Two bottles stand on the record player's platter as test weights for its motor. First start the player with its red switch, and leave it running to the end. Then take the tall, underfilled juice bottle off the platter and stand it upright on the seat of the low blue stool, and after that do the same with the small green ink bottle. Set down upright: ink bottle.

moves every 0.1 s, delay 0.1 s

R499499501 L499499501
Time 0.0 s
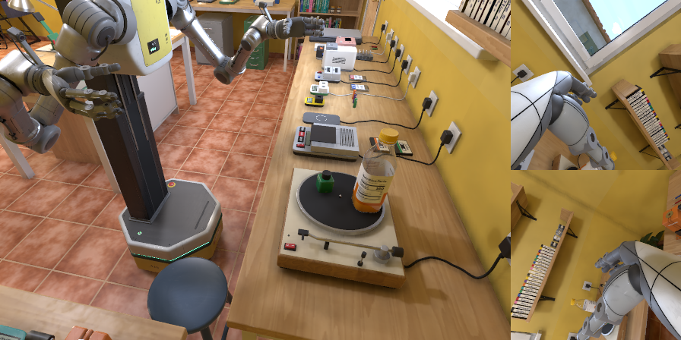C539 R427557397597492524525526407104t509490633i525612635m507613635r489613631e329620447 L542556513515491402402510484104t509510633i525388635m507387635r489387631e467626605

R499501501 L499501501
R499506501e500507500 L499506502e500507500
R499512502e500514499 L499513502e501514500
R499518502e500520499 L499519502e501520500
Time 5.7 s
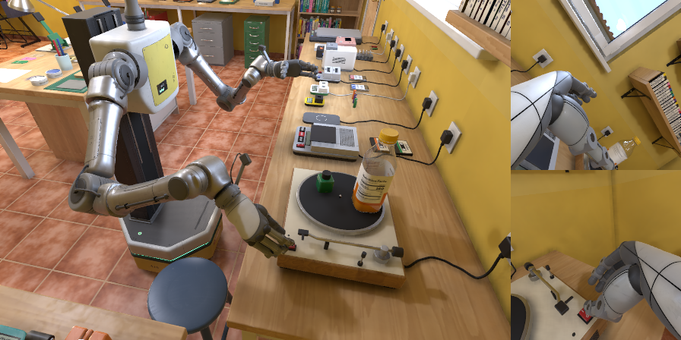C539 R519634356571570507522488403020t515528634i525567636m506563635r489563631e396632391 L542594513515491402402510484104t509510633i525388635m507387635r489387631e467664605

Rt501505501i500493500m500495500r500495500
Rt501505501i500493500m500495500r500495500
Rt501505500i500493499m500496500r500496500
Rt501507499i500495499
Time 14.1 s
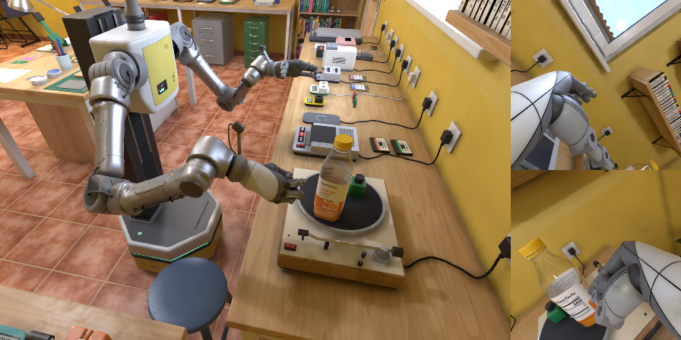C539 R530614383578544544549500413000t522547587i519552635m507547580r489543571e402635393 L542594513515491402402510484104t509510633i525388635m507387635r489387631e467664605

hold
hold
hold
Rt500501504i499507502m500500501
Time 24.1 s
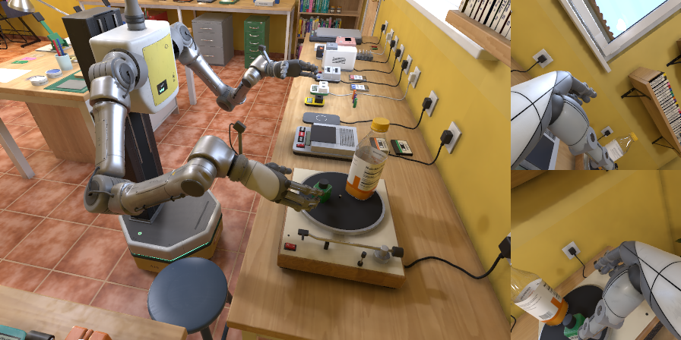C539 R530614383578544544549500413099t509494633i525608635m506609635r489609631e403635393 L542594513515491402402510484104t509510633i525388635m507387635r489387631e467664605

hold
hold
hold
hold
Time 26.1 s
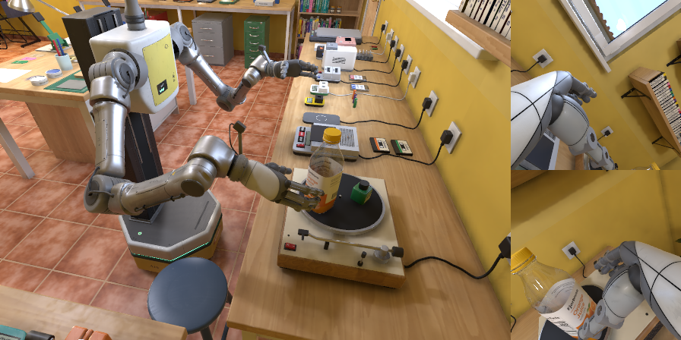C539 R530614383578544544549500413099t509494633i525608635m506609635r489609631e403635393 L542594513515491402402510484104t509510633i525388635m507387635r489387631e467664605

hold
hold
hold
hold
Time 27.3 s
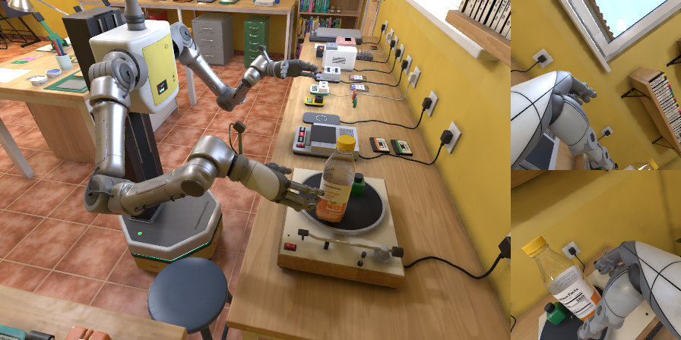C539 R530614383578544544549500413099t509494633i525608635m506609635r489609631e403635393 L542594513515491402402510484104t509510633i525388635m507387635r489387631e467664605

hold
hold
hold
hold
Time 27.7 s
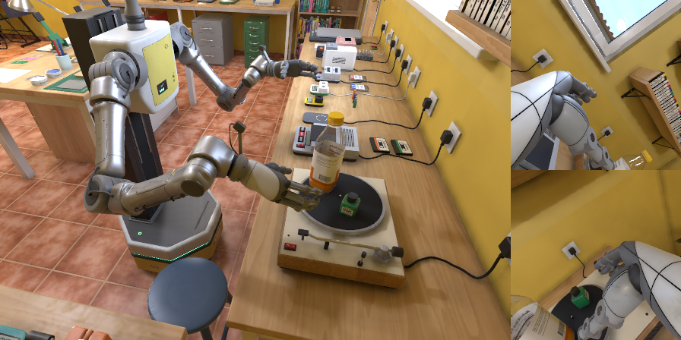C539 R530614383578544544549500413099t509494633i525608635m506609635r489609631e403635393 L542594513515491402402510484104t509510633i525388635m507387635r489387631e467664605

hold
hold
hold
hold
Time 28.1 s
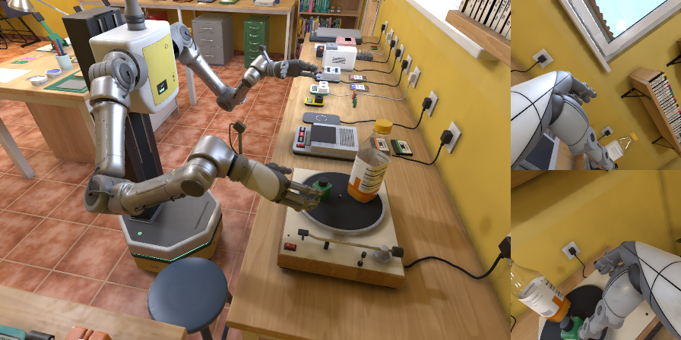C539 R530614383578544544549500413099t509494633i525608635m506609635r489609631e403635393 L542594513515491402402510484104t509510633i525388635m507387635r489387631e467664605

hold
hold
hold
hold
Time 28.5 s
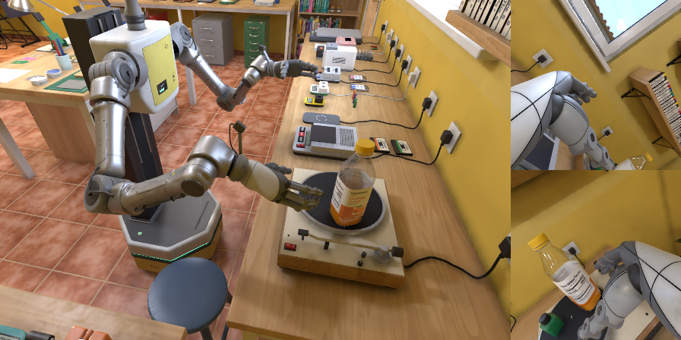C539 R530614383578544544549500413099t509494633i525608635m506609635r489609631e403635393 L542594513515491402402510484104t509510633i525388635m507387635r489387631e467664605

hold
hold
hold
hold
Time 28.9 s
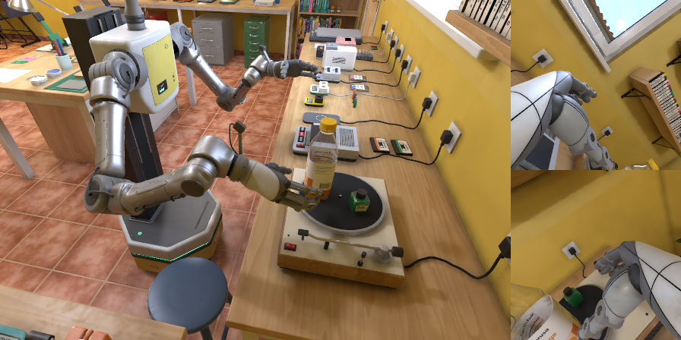C539 R530614383578544544549500413099t509494633i525608635m506609635r489609631e403635393 L542594513515491402402510484104t509510633i525388635m507387635r489387631e467664605

hold
hold
hold
hold
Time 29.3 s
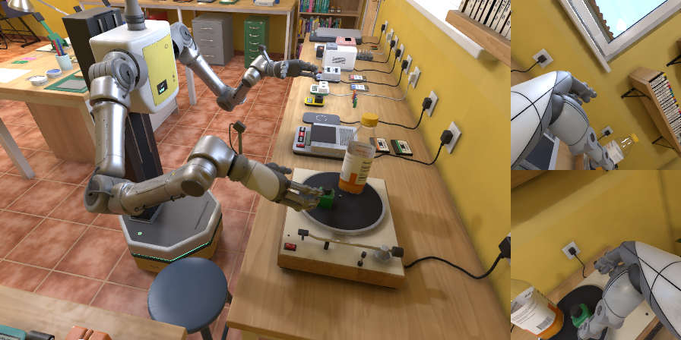C539 R530614383578544544549500413099t509494633i525608635m506609635r489609631e403635393 L542594513515491402402510484104t509510633i525388635m507387635r489387631e467664605

hold
hold
hold
hold
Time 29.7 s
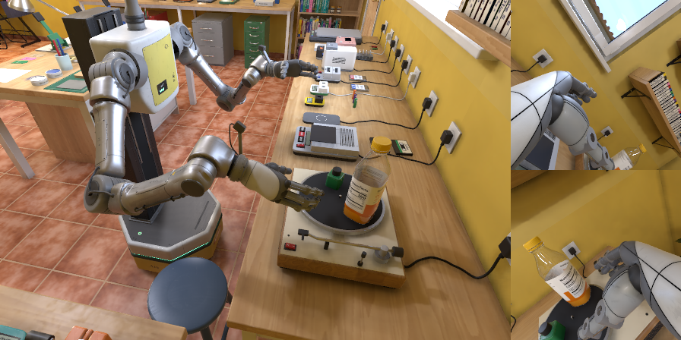C539 R530614383578544544549500413099t509494633i525608635m506609635r489609631e403635393 L542594513515491402402510484104t509510633i525388635m507387635r489387631e467664605

hold
hold
hold
hold
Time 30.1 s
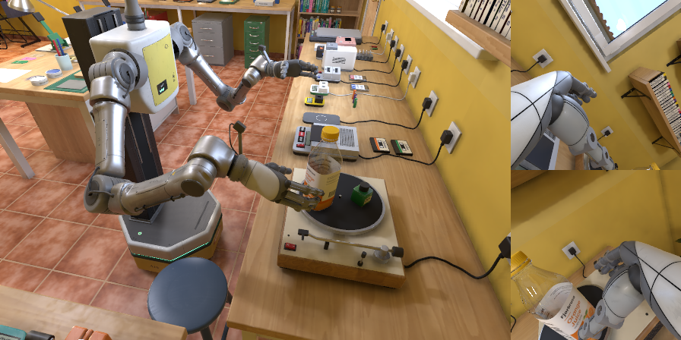C539 R530614383578544544549500413099t509494633i525608635m506609635r489609631e403635393 L542594513515491402402510484104t509510633i525388635m507387635r489387631e467664605

hold
hold
hold
hold
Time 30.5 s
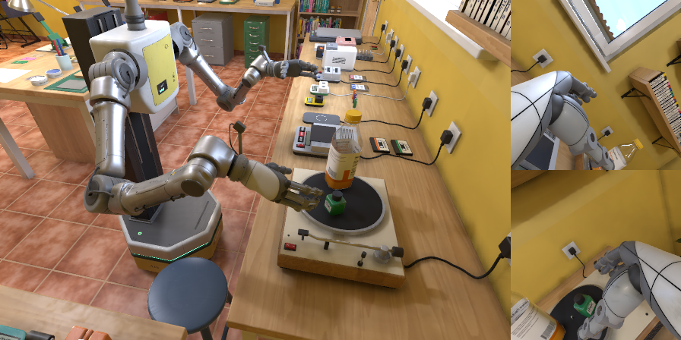C539 R530614383578544544549500413099t509494633i525608635m506609635r489609631e403635393 L542594513515491402402510484104t509510633i525388635m507387635r489387631e467664605

hold
hold
hold
hold
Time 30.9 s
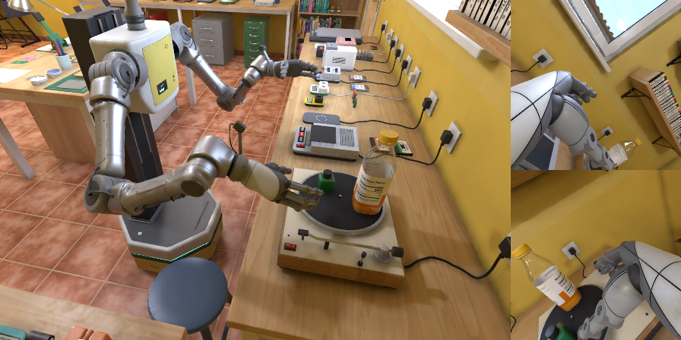C539 R530614383578544544549500413099t509494633i525608635m506609635r489609631e403635393 L542594513515491402402510484104t509510633i525388635m507387635r489387631e467664605

hold
hold
hold
hold
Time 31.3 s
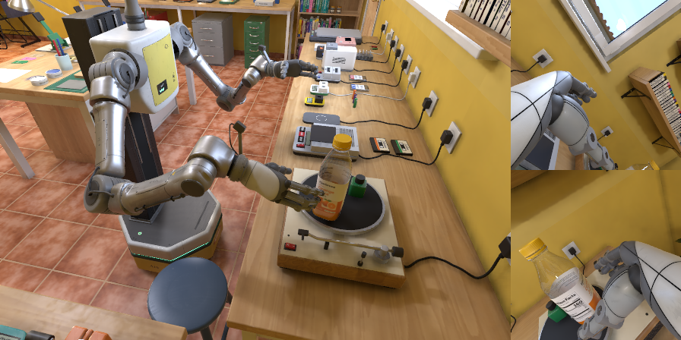C539 R530614383578544544549500413099t509494633i525608635m506609635r489609631e403635393 L542594513515491402402510484104t509510633i525388635m507387635r489387631e467664605

hold
hold
hold
hold
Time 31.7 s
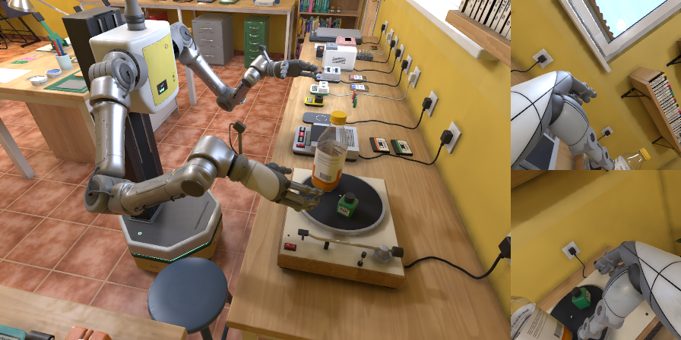C539 R530614383578544544549500413099t509494633i525608635m506609635r489609631e403635393 L542594513515491402402510484104t509510633i525388635m507387635r489387631e467664605

hold
hold
hold
hold
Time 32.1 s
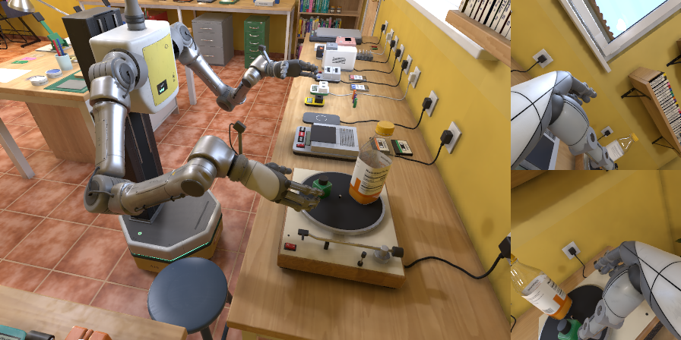C539 R530614383578544544549500413099t509494633i525608635m506609635r489609631e403635393 L542594513515491402402510484104t509510633i525388635m507387635r489387631e467664605

hold
hold
hold
hold
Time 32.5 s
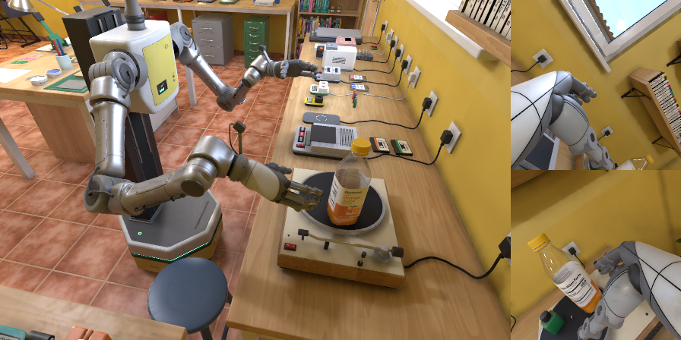C539 R530614383578544544549500413099t509494633i525608635m506609635r489609631e403635393 L542594513515491402402510484104t509510633i525388635m507387635r489387631e467664605

hold
hold
hold
hold
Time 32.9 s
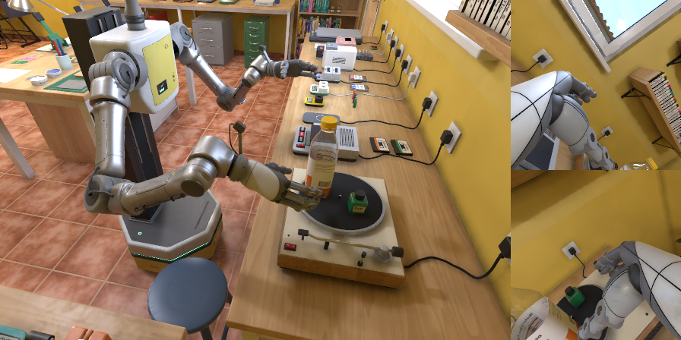C539 R530614383578544544549500413099t509494633i525608635m506609635r489609631e403635393 L542594513515491402402510484104t509510633i525388635m507387635r489387631e467664605

hold
hold
hold
hold
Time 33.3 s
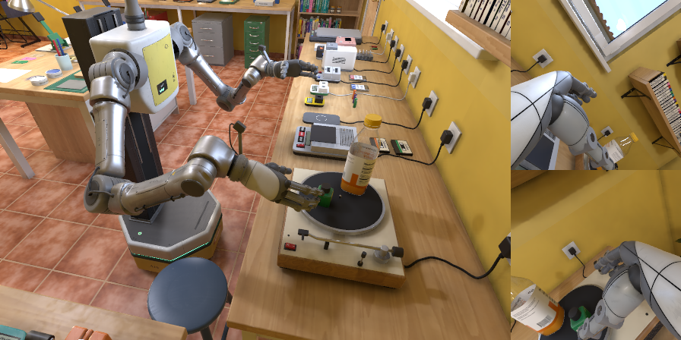C539 R530614383578544544549500413099t509494633i525608635m506609635r489609631e403635393 L542594513515491402402510484104t509510633i525388635m507387635r489387631e467664605

hold
hold
hold
hold
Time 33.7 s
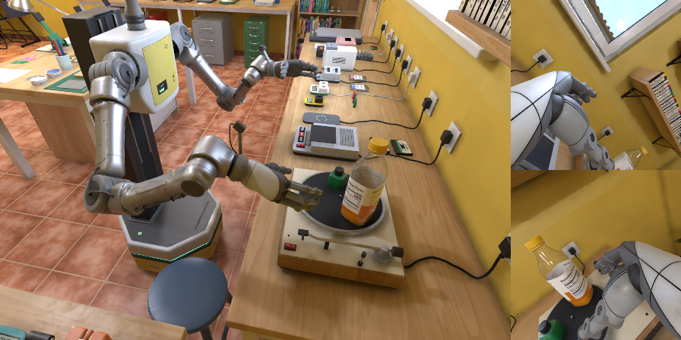C539 R530614383578544544549500413099t509494633i525608635m506609635r489609631e403635393 L542594513515491402402510484104t509510633i525388635m507387635r489387631e467664605

hold
hold
hold
hold
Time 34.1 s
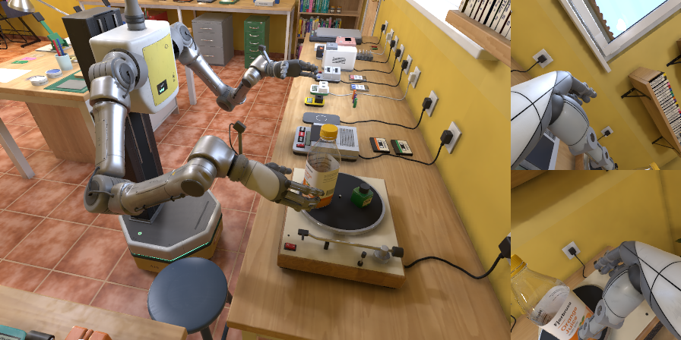C539 R530614383578544544549500413099t509494633i525608635m506609635r489609631e403635393 L542594513515491402402510484104t509510633i525388635m507387635r489387631e467664605

hold
hold
hold
hold
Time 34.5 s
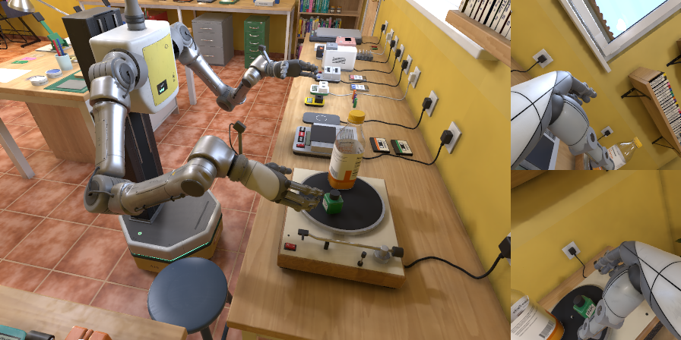C539 R530614383578544544549500413099t509494633i525608635m506609635r489609631e403635393 L542594513515491402402510484104t509510633i525388635m507387635r489387631e467664605

hold
hold
hold
hold
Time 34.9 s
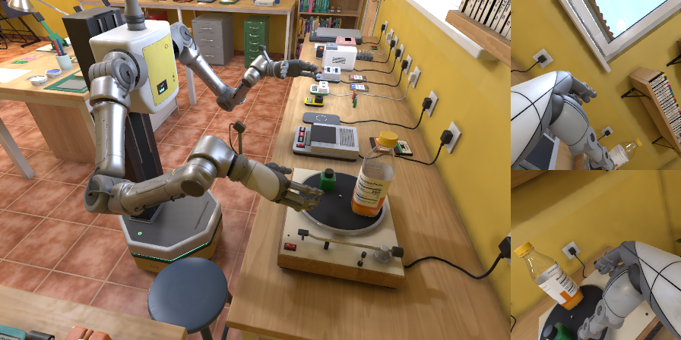C539 R530614383578544544549500413099t509494633i525608635m506609635r489609631e403635393 L542594513515491402402510484104t509510633i525388635m507387635r489387631e467664605

hold
hold
hold
hold
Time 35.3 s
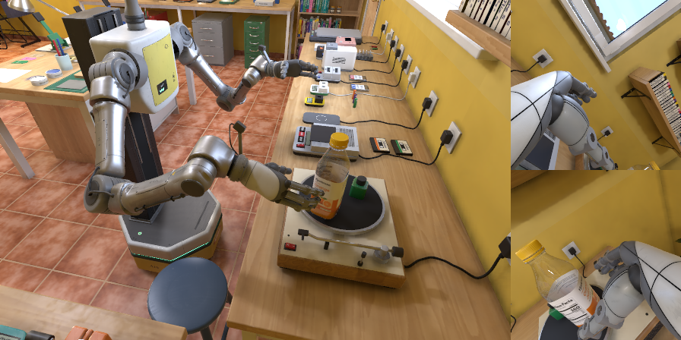C539 R530614383578544544549500413099t509494633i525608635m506609635r489609631e403635393 L542594513515491402402510484104t509510633i525388635m507387635r489387631e467664605

hold
hold
hold
hold
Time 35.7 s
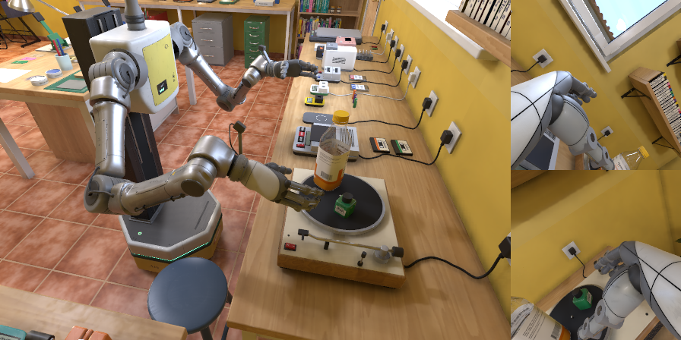C539 R530614383578544544549500413099t509494633i525608635m506609635r489609631e403635393 L542594513515491402402510484104t509510633i525388635m507387635r489387631e467664605

hold
hold
hold
hold
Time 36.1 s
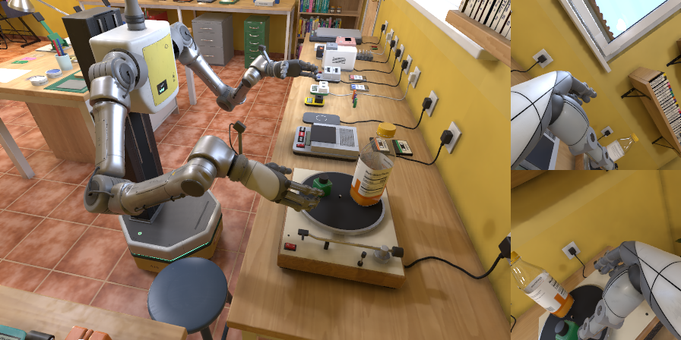C539 R530614383578544544549500413099t509494633i525608635m506609635r489609631e403635393 L542594513515491402402510484104t509510633i525388635m507387635r489387631e467664605

hold
hold
hold
hold
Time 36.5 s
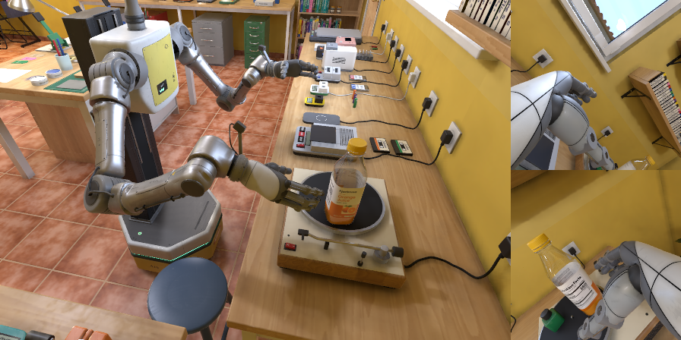C539 R530614383578544544549500413099t509494633i525608635m506609635r489609631e403635393 L542594513515491402402510484104t509510633i525388635m507387635r489387631e467664605

hold
hold
hold
hold
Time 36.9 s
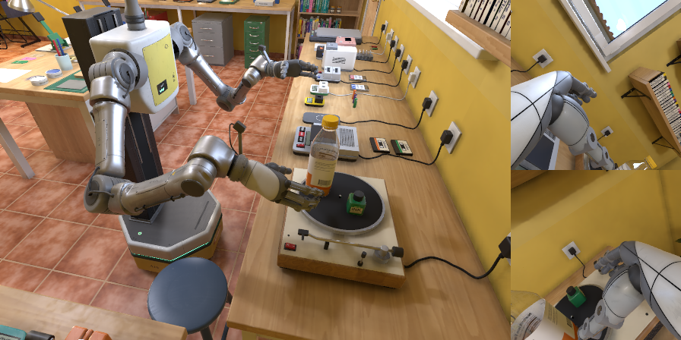C539 R530614383578544544549500413099t509494633i525608635m506609635r489609631e403635393 L542594513515491402402510484104t509510633i525388635m507387635r489387631e467664605

hold
hold
hold
hold
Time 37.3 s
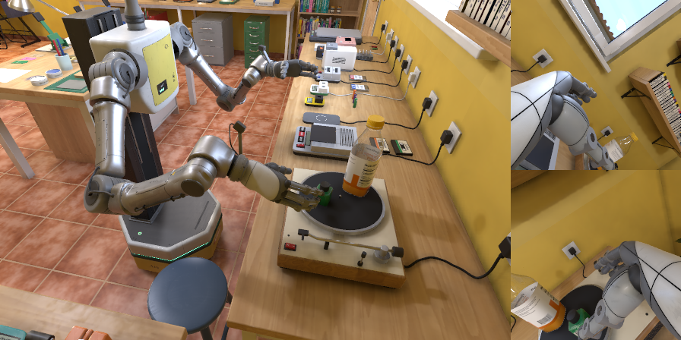C539 R530614383578544544549500413099t509494633i525608635m506609635r489609631e403635393 L542594513515491402402510484104t509510633i525388635m507387635r489387631e467664605

hold
hold
hold
hold
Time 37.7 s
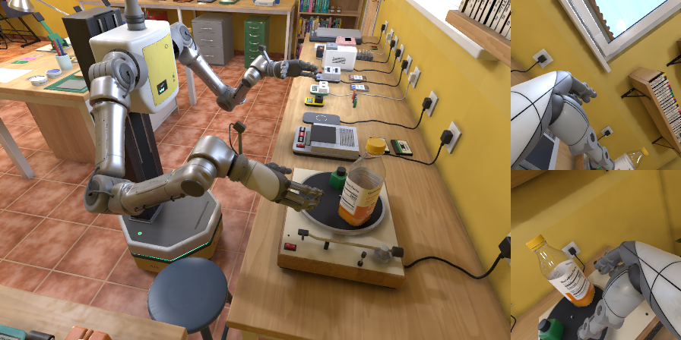C539 R530614383578544544549500413099t509494633i525608635m506609635r489609631e403635393 L542594513515491402402510484104t509510633i525388635m507387635r489387631e467664605

hold
hold
hold
hold
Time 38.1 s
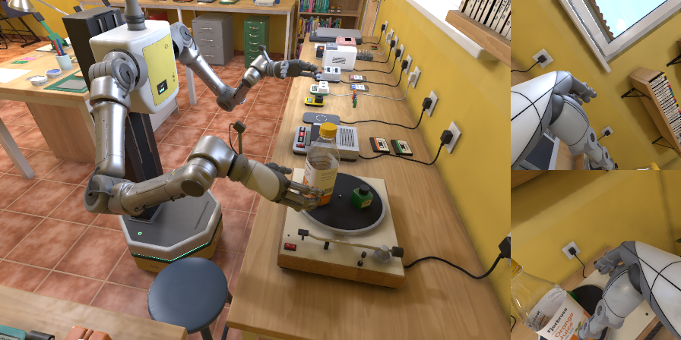C539 R530614383578544544549500413099t509494633i525608635m506609635r489609631e403635393 L542594513515491402402510484104t509510633i525388635m507387635r489387631e467664605

hold
hold
hold
hold
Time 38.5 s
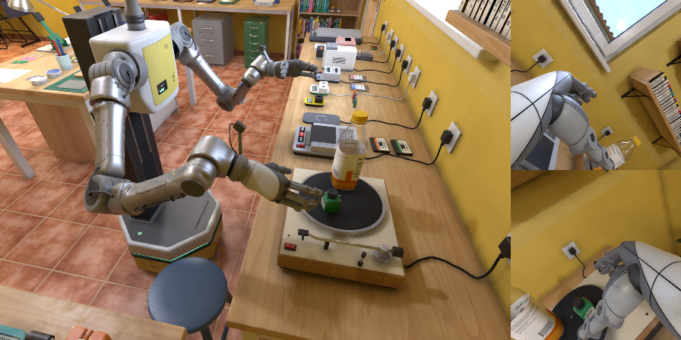C539 R530614383578544544549500413099t509494633i525608635m506609635r489609631e403635393 L542594513515491402402510484104t509510633i525388635m507387635r489387631e467664605

hold
hold
hold
hold
